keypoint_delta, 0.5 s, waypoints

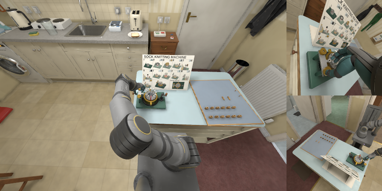R -31 547 426, 0 100 1, 79 0 61, 35, tips 13 15 105, 20 63 105, 5 63 105. Base. Camera 699, 0 81 59, 100 0 0

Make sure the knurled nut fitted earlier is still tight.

R499511487498499497505499502t500500500i500500500m500500500 B500500500
